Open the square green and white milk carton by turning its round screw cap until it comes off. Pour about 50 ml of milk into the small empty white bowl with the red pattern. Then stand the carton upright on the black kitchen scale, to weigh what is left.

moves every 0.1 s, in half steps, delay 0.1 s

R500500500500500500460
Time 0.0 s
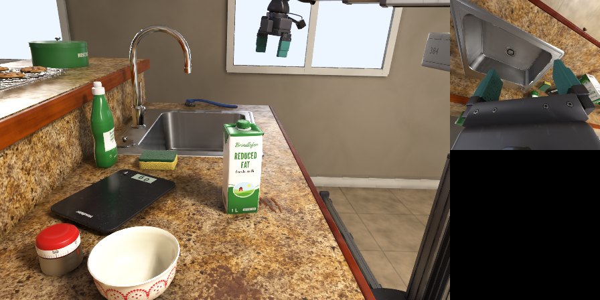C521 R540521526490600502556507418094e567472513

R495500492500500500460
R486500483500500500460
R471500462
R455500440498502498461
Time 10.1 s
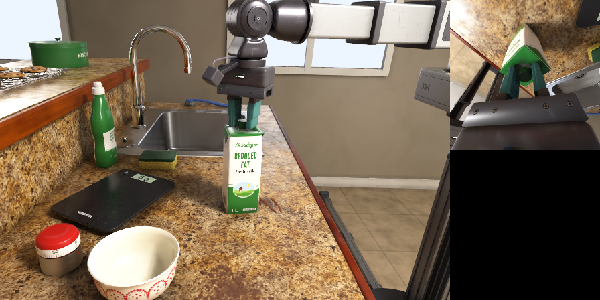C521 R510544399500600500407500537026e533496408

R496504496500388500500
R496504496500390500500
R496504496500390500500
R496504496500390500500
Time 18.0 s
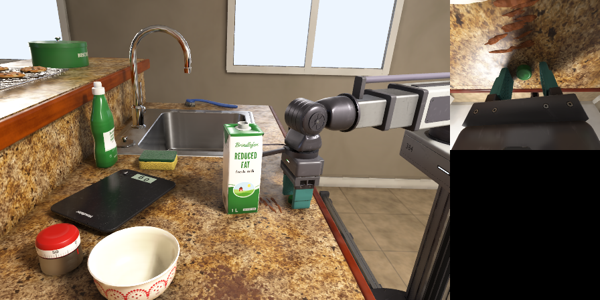C521 R542589405499600500485500599050e565541414

R463496493496502528540
R453492492495502537536
R447486493496504543500
R451484494495504539500
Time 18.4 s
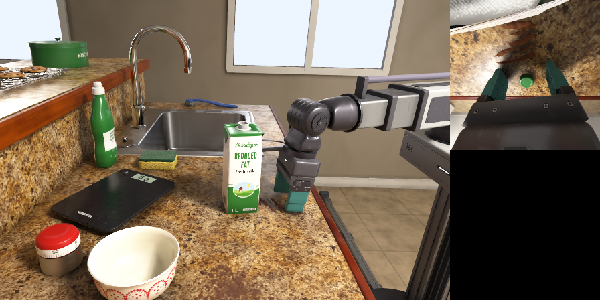C521 R536589403484599498487500599076e566541414

R465484495497502530500
R478488496496500520500
hold
hold
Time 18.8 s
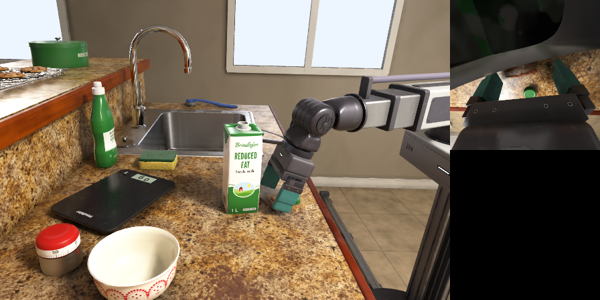C521 R528586402464593496488500599094e569541414

hold
R494496501501500508500
R488490499499500516500
R480480496496500526500
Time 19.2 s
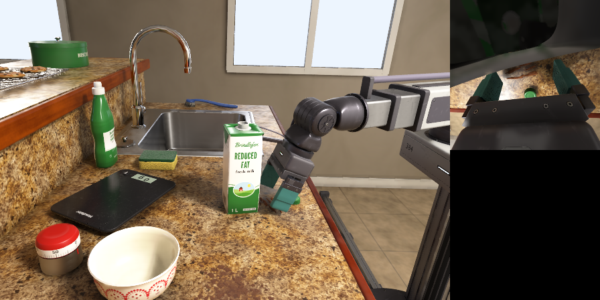C521 R527585402460592495488500599094e569541414

R473470494495500537500
R467460495494500543500
R465454495494500547500
R465448495494498547500
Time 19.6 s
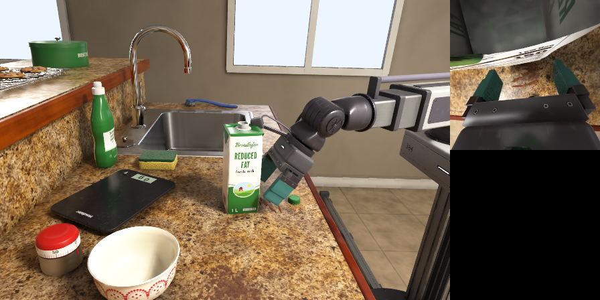C521 R522579401440579493488500599094e573541415

R463444493494496547492
R459440492494496545500
R457438492494496543500
R459442492495496539500
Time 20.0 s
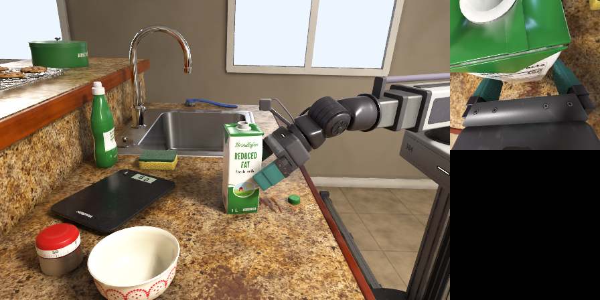C521 R515569400419558488486500599091e577541416

R463450493495494533492
R471466494496496522500
R482478498497498514492
hold
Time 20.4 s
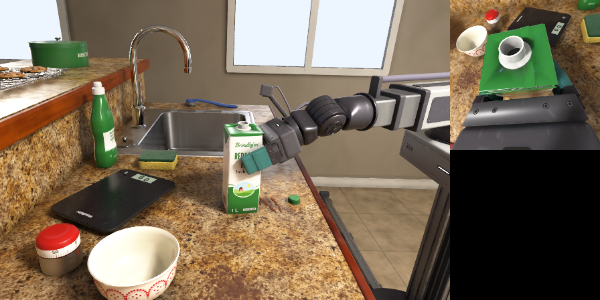C521 R508561399410542484483501599074e575540416

R496496500500500504492
R498498500
R498498500500500502492
hold
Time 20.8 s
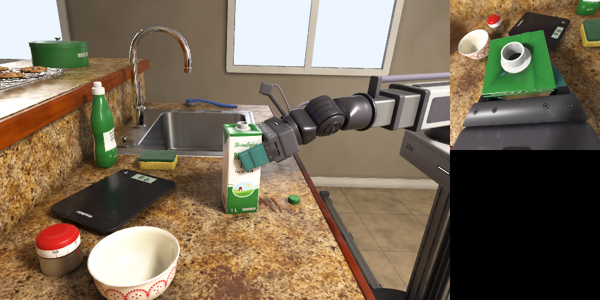C521 R507560399410540484483500599066e574540416

R502500500500500500492
R502500500
hold
hold
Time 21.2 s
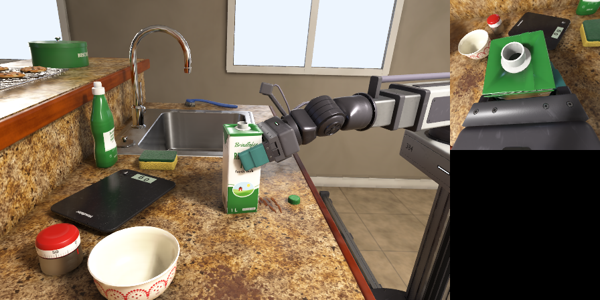C521 R507560399410540484483500599066e574540416

R500498500
R500488500e500490502
R500474500e500476502
R502460500e502460502
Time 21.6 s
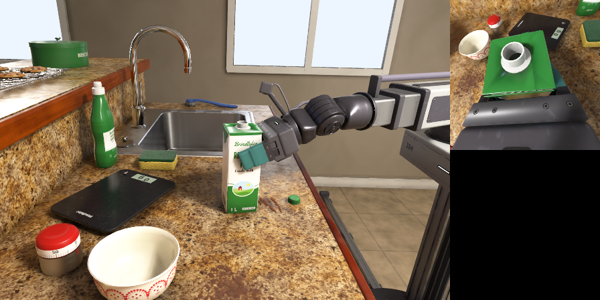C521 R507559399410540484483500599066e574540416

R502456502e502460502
R502464500e502468502
Re500486502
hold
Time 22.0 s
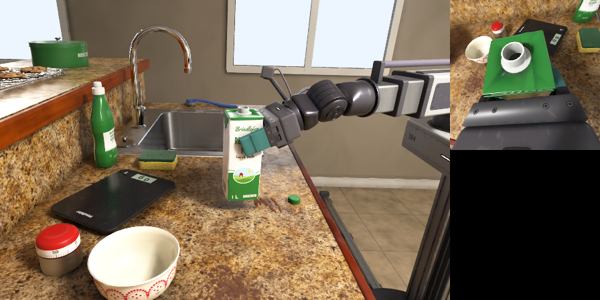C521 R508552399410540484483500599066e574533416

hold
R496500498502498502500
R492500495508496501500
R481500486516492503500
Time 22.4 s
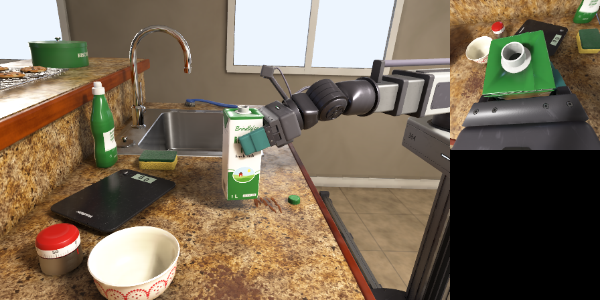C521 R507552398410540484482499598066e574532416

R472502478524488504500
R463502471531484505500
R457502468537482505500
R453504464539480507500
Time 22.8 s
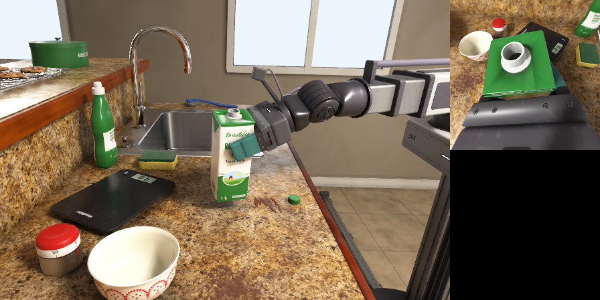C521 R501552394410541484474482595066e569532413

R451504462541480506500
R448504460541478504500
R448504460541478504500
R451504462541480504500
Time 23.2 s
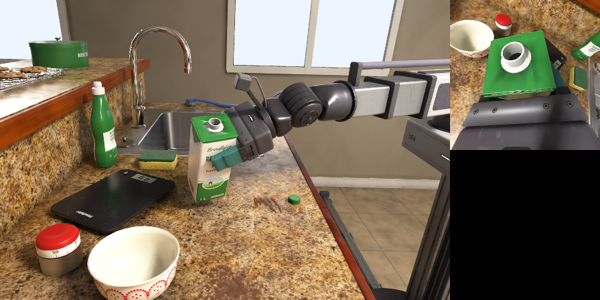C521 R491553387411542482463456582066e559533407

R449508462541480504500
R448508460540480502500
R446508461540478502500
R446508461540478502500
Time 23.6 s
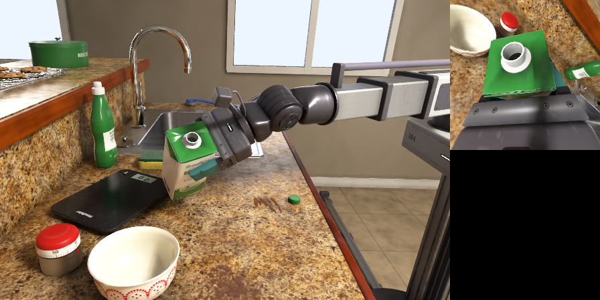C521 R481555379413545482454436562066e547533400

R446510461540478500500
R444510459540476500500
R442512459540476500500
R440514457540476498500
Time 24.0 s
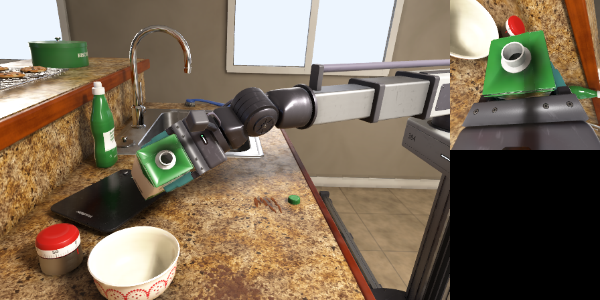C521 R470557371415549481447423535066e535533392

R440516459540476497500
R447514463534478497500
R455512470528482498500
R468508479520488496500
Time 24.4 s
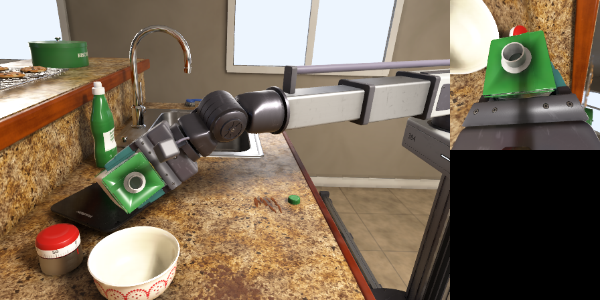C521 R459560363419556481442419507066e522533385

R481506488514492499500
R492502495508496499500
hold
hold
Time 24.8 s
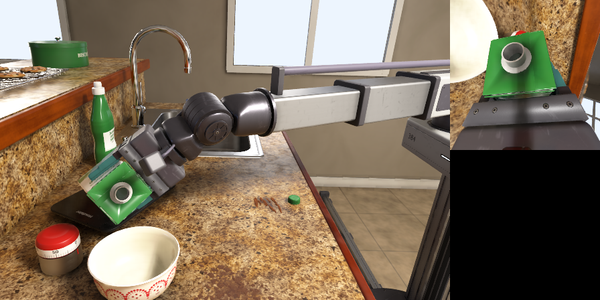C521 R455561361421558481441419498066e516533381

hold
R500496502506500503500
R500494502508500505500
R500492502513500507500
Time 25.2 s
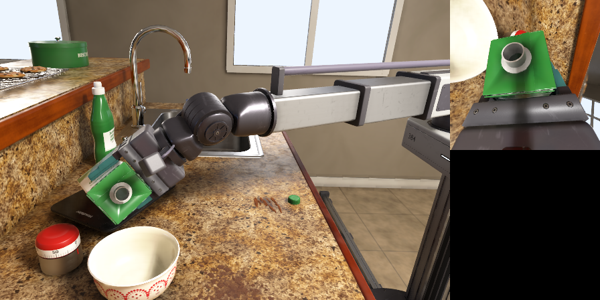C521 R455561361421558482442419496066e516533381

R500488504517500509500
R500488504521500510500
R500486504519500512500
R500488502519500512500
